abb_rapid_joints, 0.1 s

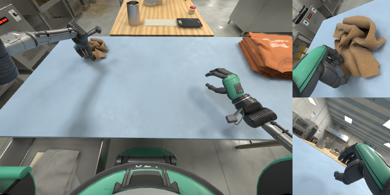R joints -37 54 20 123 27 14 27, 469 -302 872, 75 33 -57, 55 17 82, 33, tips 15 23 124, 21 71 126, 4 71 126, -13 72 122, -28 74 109. L joints 101 31 -117 47 72 -54 73, 726 370 815, 1 1 -100, -74 -68 -1, 39, tips 14 -19 124, 21 -73 125, 4 -73 125, -13 -74 122, -27 -76 109. Torso joints 197. Base. Head 0 48. Camera 152 -1 1229, 52 0 -85, 0 -100 0
T_ROB_R: MoveAbsJ [-36.5,53.7,20.5,123.2,27.3,14.1,27.2], vmax, fine, tool0;
T_ROB_R: g_MoveTo 33.2;
T_ROB_R: Set_thumb [14.7,22.7,124.2];
T_ROB_R: Set_index [21.2,71.0,125.6];
T_ROB_R: Set_middle [3.8,70.9,125.6];
T_ROB_R: Set_ring [-12.8,71.7,121.7];
T_ROB_R: Set_little [-27.9,73.7,109.3];
T_ROB_L: MoveAbsJ [101.5,31.2,-117.3,46.9,71.7,-54.2,72.9], vmax, fine, tool0;
T_ROB_L: g_MoveTo 38.7;
T_ROB_L: Set_thumb [14.4,-19.3,124.0];
T_ROB_L: Set_index [20.6,-72.8,125.0];
T_ROB_L: Set_middle [4.0,-73.1,124.7];
T_ROB_L: Set_ring [-12.8,-73.7,121.8];
T_ROB_L: Set_little [-27.1,-76.3,109.4];
Set_torso [197.4];
Set_base [0.0,0.0,0.0];
Set_head [0.0,48.0];

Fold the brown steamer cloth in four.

T_ROB_R: MoveAbsJ [-36.1,53.8,20.2,123.2,27.3,13.7,27.2], vmax, fine, tool0;
T_ROB_R: g_MoveTo 33.4;
T_ROB_R: Set_thumb [14.8,22.5,124.2];
T_ROB_R: Set_middle [3.8,70.5,125.6];
T_ROB_R: Set_ring [-12.7,71.3,121.6];
T_ROB_R: Set_little [-27.9,73.9,109.4];
T_ROB_L: MoveAbsJ [100.4,30.5,-117.3,45.5,71.8,-53.5,72.6], vmax, fine, tool0;
T_ROB_L: g_MoveTo 34.9;
T_ROB_L: Set_thumb [15.4,-24.3,124.0];
T_ROB_L: Set_index [20.6,-71.9,125.0];
T_ROB_L: Set_middle [4.0,-73.3,124.8];
T_ROB_L: Set_ring [-12.8,-68.8,121.8];
T_ROB_L: Set_little [-27.1,-70.3,109.4];
Set_base [0.1,0.0,0.0];
